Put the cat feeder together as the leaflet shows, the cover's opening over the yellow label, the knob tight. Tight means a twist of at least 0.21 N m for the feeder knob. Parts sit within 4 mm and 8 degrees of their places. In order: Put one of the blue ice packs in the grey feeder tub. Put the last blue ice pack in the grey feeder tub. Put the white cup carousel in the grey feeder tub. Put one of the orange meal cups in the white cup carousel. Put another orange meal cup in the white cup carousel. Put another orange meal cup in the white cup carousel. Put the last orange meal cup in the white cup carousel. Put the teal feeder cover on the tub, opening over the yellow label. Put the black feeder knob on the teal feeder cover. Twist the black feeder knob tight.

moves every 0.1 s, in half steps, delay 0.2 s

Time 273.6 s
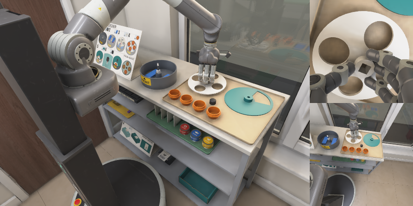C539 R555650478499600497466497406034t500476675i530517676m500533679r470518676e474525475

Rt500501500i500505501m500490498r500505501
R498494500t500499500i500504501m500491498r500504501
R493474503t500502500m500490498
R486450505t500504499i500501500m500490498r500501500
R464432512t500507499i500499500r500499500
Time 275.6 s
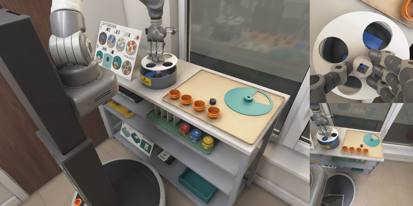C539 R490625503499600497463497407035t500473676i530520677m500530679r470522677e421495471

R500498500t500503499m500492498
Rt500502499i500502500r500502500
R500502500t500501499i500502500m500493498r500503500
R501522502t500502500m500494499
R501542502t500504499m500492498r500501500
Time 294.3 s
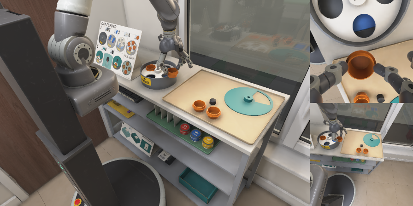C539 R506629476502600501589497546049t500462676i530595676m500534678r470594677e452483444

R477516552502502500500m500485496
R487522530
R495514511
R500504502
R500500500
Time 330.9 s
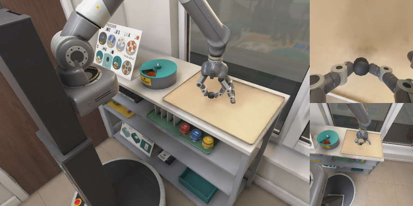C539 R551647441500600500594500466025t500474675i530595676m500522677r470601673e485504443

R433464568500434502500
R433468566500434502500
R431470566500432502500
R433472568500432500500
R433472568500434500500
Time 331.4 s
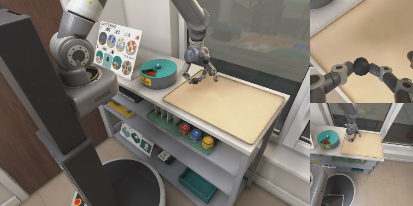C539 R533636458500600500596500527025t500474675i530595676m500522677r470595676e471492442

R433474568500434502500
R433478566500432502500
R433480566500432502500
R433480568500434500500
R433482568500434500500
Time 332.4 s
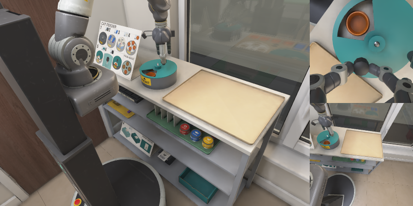C539 R495625496500600500499500600025t500474675i530595676m500522677r470595676e454483443

R486514515501486502500
hold
hold
hold
R500500500500500500500
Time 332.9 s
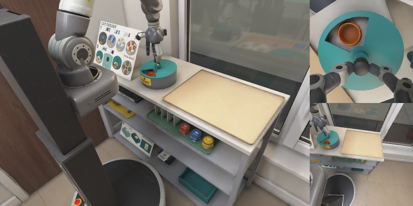C539 R488627503500600500474500596025t500474675i530595676m500522677r470595676e454485447

R502506499
R504516499
R506522501
R504520501
R500512500500512498500
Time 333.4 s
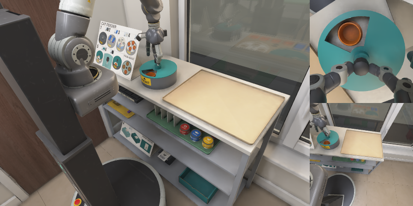C539 R488629503500600500474500596025t500474675i530595676m500522677r470595676e455485447

R500506498500532498500
R502502499500558500500
R502502499500582500500e475500521
R500502498500596500500
R500502498500602500500
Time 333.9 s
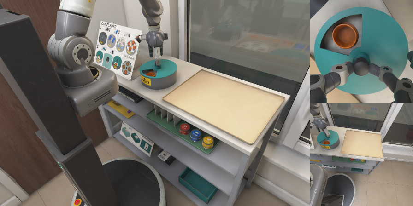C539 R488632503500600500498500600025t500475675i530595676m500522677r470595676e454487450

R502502499500602500500
R500502498500602500500
R500502498500602500500
R500502498500600500500
R500502498500600500500
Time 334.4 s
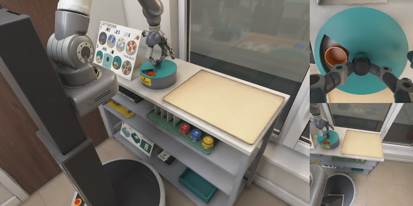C539 R488632503500600500581500559025t500474675i530595676m500522677r470595676e446487456

R500502498500602500500
R500502498500602500500t500525490m500461480
R500502500500600500500m500462481
R500502500498600500500t500524491m500463482
R500502500498602500500t500523491m500464483
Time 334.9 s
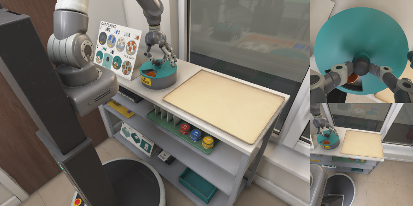C539 R488632503499600500594501467025t500474675i530595676m500522677r470595676e438488461

R500502500500602500500m500465483
R500502500500602500500m500465484
R500502500500600500500
R500502500500600500500t500522492m500466484
R500502500500600500500
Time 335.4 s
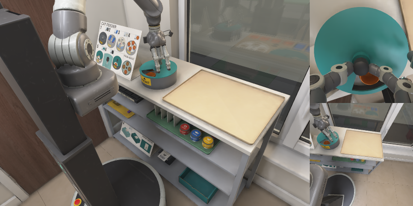C539 R488632503499600500525501403025t500474675i530595676m500522677r470595676e429492468

R500502500500600500500e451534536
R501502502498600500500m500467485
R501502502498600500500
R502502500500590500500t500511497m500482494
R502502500500568500500t500499500m500499500
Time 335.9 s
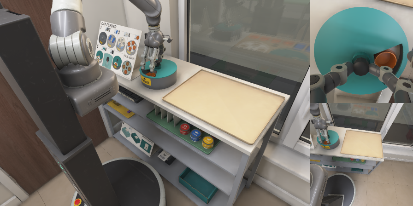C539 R488632503500600501434500425025t500474675i530595676m500522677r470595676e417500476

Rt500498500m500501500
R500504500500486500500t500497500m500502500
R500502498500446500500t500496500m500502500
R501500496500416500500t500497500
R499500498500402500500t500499500
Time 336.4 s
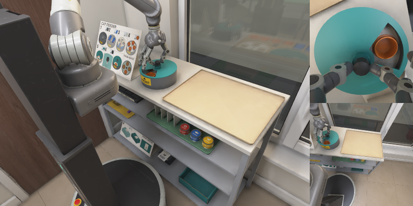C539 R488632503500600501408500460030t500472675i530595676m500525677r470595676e411505480

R498498500500400500500i500505497m500502500r500505498
R500498500500400500500t500499500i500517491m500503500r500517491
R500500498500398500500i500520489r500520488
R500500498500400500500i500519488m500502500r500518488
R500498500500400500500t500499500i500512491r500514490
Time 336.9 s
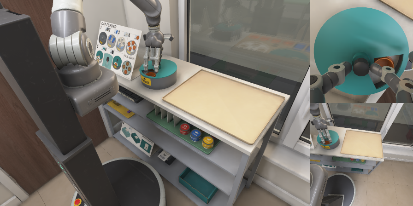C539 R488632503500600500474500403035t500469675i530601674m500528678r470601673e422496473

R502498500500400500500r500510493
R502500499500400502500i500505496r500506495
R502500499500402502500i500505496
R500498500500402500500i500505496r500502498
R500498502500400500500r500504496
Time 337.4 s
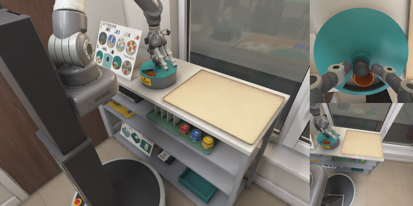C539 R488632503500600500566500425038t500468675i530619662m500530678r470623659e433491466

R500500500500400500500
R502500500500400500500
R500498500500402502500i500501499
R500498500500402502500r500503497
R500500500500400500500
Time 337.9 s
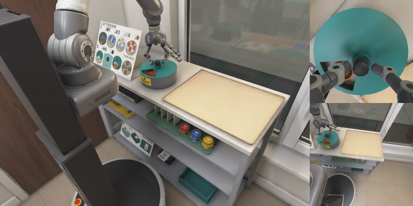C539 R488632503500600499599500513038t500468675i530624658m500530678r470622660e441488459

R500500500500400500500
R500498500500400500500
R500500498500400502500t500504500m500496500
R500500498500400502500
R500500500500412500500
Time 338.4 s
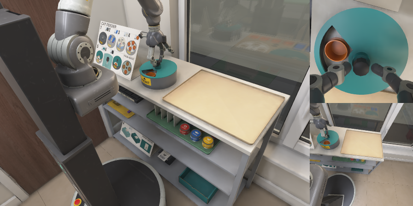C539 R488632503501600500545500589038t500468675i530625657m500530678r470621660e449487454

R498500500500434500500t500504501m500496501
R498500500500460500500t500499500m500500501
R500500500500484500500t500507498i500497502m500487496r500502498
Rt500518493i500494505m500472488r500499501
Rt500525490i500493506m500462481r500495504
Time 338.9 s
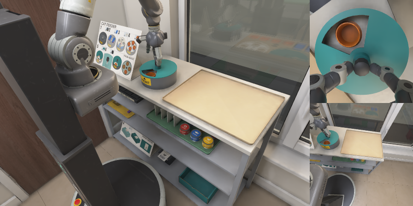C539 R488632503501600500475500597030t500473676i530625657m500526679r470621660e455486449

Rt500523491i500492506m500465483r500493505
Rt500523491i500492506m500465484r500492506
Rt500521492i500492506m500467485r500492506
R500496498i500492505m500468486r500492505
Rt500519493i500492505m500469487r500495503
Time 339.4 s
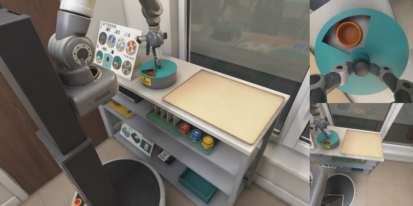C539 R488632503501600500474501597025t500475675i530615665m500523677r470613666e455487450

Ri500492505m500470487
Rt500518493i500492505r500496502
Rt500517494i500492504m500471488r500495503
R500496498500502500500m500472488r500495503
R500496498500520500500i500496502r500496502
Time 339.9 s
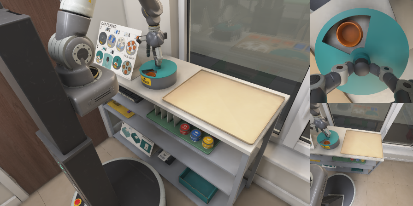C539 R488632503501600500474500597025t500475675i530603672m500523678r470606671e455487449

R500496498500544500500t500516494i500496501m500473489
R500496500500572500500i500497501
R500496500500594500500r500498501
R502496500500600500500
R502496500500600500500
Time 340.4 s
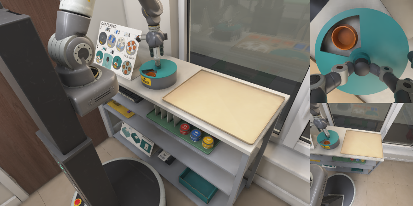C539 R488632503500600500506500600025t500475675i530595676m500524678r470599675e452486451

R502496499500602500500t500515495m500474490r500498501
R502498499500600500500
R502498499500600498500m500475490r500499500
R500496498500600498500m500476491r500499500
R500498498500600500500t500515495m500478491r500499500
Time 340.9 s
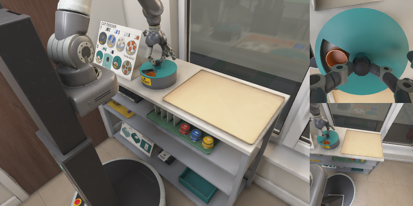C539 R488632503499600499586501551025t500475675i530594676m500523678r470597676e446487456

R502498499500600500500t500514495r500498501
R502498499500600500500t500513495m500480492
R500498498500600500500t500513496
R500498498500600500500m500481493
R500498500498600500500
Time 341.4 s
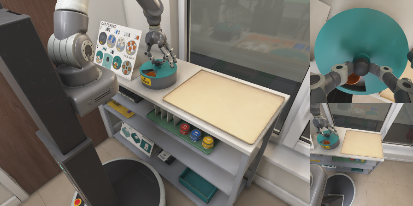C539 R488632503499600500594501466026t500474675i530594676m500523678r470595676e438489462

R500498500498600500500
R500498500500600498500e457518527
R500498498500600498500
R500498498500600500500t500512496m500482494
R502498499500600500500m500483494
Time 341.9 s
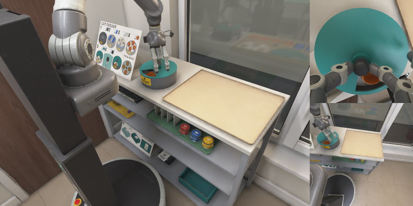C539 R488632503499600500516501401026t500474676i530594676m500523678r470595677e428493469

R502498499498600500500t500511496
R500498500498600500500m500484494
R500498500500598500500t500508498m500488496
R502498499500580500500t500503499m500496499
R500498498500552500500t500499500m500501500
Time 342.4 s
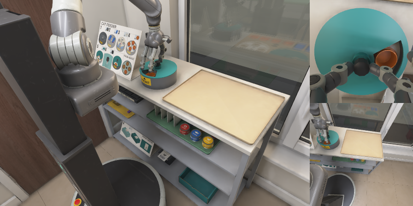C539 R488632503500600500434500425026t500474675i530594676m500523678r470595677e416500477

R500498500500506500500t500498500m500502500
R500500498500464500500t500496500m500502500
R500500498500430500500t500495500m500503500
R500500500500408500500t500495500i500514493m500504499r500515492
R500500500500400500500t500497500i500517491r500519490
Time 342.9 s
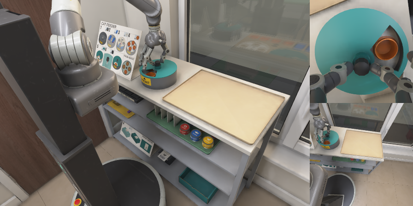C539 R488632503500600501411500455032t500472676i530594676m500527679r470595677e413503479

R500498500500398500500i500520488r500518489
R500498500500400500500i500517488r500514490
R500500500500400500500i500513490r500510492
R500500500500400500500i500509493r500510492
R500498500500400500500
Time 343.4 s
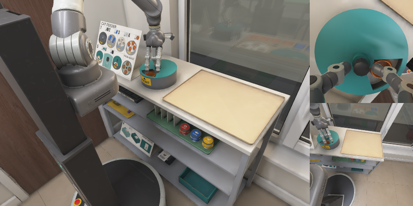C539 R488632503500600500484500401040t500468676i530615664m500530678r470615665e424495471

R500498498500400500500
R500500500500402500500r500501499
R500500500500402500500
R500500500500400502500
R500500498500400502500
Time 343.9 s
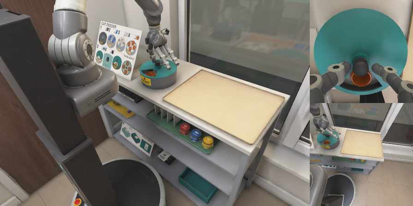C539 R488632503500600500573500432040t500468676i530625657m500531678r470625657e434490464

R500498500500400500500r500502498
R500500500500400500500
R500500500500402502500
R500500498500400502500
R500500498500400500500r500503497
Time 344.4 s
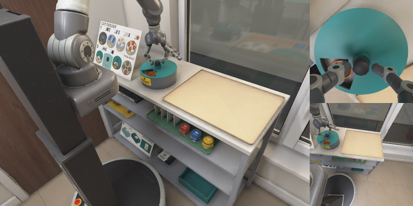C539 R488632503500600499598500522040t500468676i530625657m500531678r470623659e442488458

R498500500500400500500
R500500500500400500500t500504500m500497500r500502498
R500500500500402500500t500505500m500496500
R500500498500404502500
R500500500500422502500t500505500m500496500
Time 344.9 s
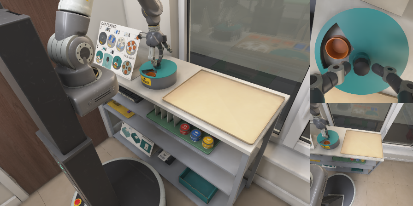C539 R488632503501600499536500593039t500468676i530625657m500530678r470622659e450487453

R500500500500446500500m500496500
R500500500500472500500m500496500
R500498500500492500500t500510497i500498501m500485495r500501499
R500500500t500520492i500495504m500470487r500498502
Rt500524490i500493506m500464483r500494505
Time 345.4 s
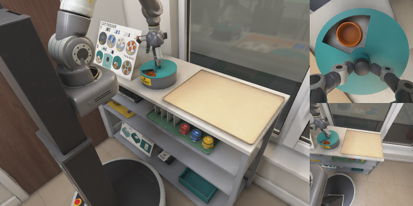C539 R488632503501600500474500597029t500474676i530625657m500526678r470622660e455487449

Rt500520491i500492506m500469486r500492506
Rt500520492i500492506m500469487r500491506
R500498500500512500500t500519493i500492506m500471488r500493505
R500498500500532500500i500492505r500492505
R500498500500558500500t500518493i500492505r500492505
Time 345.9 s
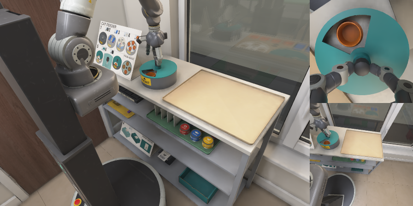C539 R488632503501600500474500596025t500476675i530615665m500524677r470613667e455487449

R500498500500582500500i500492505m500472489
R500498500500596500500i500492505r500494503
R500498500500600500500t500518494i500492505r500495502
R502498500500602500500i500494503m500473489r500496502
R502498500500602500500r500495502
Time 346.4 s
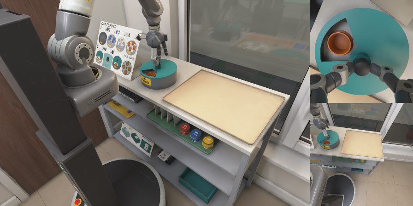C539 R488632503500600499534500594025t500476675i530603672m500524677r470603673e451487452

R502498500500600500500
R502498500500600500500t500517494i500498501m500475491r500496502
R502500500500600498500t500516494i500498501m500476491
R502500500500600498500m500477491
R502498499500600500500t500515495m500479492e465508525
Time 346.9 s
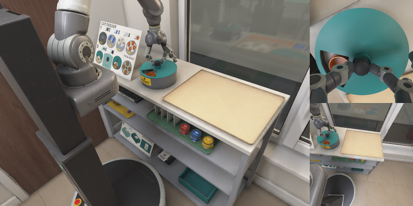C539 R488632503499600500597501524026t500475676i530597675m500524677r470596676e444488458

R502500499500600500500t500514495i500499500m500480493
R502500499498600500500
R502498499500600500500i500499500m500481493
R502500499500600500500t500513495
R502500499500600500500m500482494
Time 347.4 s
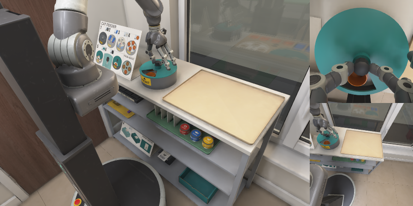C539 R488632503499600500574501433026t500475676i530595676m500524678r470595677e434490464

R502500499498600500500t500513496
R502500499498600500500
R502500499500600500500
R500500498500600498500
R500500498498600500500
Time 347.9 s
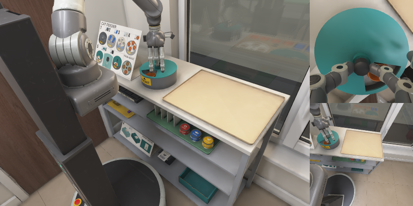C539 R488632503499600500496500400026t500475676i530594676m500524678r470595677e425495471

R500500498500600500500t500511496m500483494
R500500498500588500500t500506498m500491497
R500500498500568500500t500500499m500499500
Rt500499500m500501500
R500500498500486500500t500497500m500502500
